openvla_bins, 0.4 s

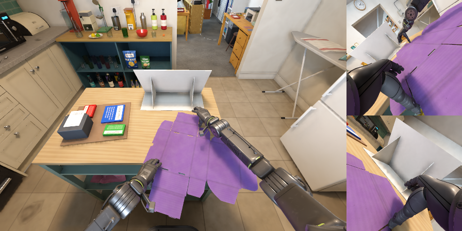R 137 16 802, -19 24 95, -34 -93 17, 81, tips 12 -9 104, 18 89 104, 3 90 105, -11 90 102, -24 88 86. L -80 258 599, 11 46 88, -36 84 -40, 81, tips 13 11 103, 18 -89 104, 3 -90 105, -11 -90 102, -24 -88 86. Base. Head 0 47. Camera 1492, 0 -68 -73

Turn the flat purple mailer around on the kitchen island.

132 121 121 128 128 128 254 128 127 127 128 128 128 128 128 128 128 128 128 128 128 128 125 120 122 128 128 128 255 128 128 128 128 128 128 128 128 128 128 128 128 128 128 128 128 128 128 128 128
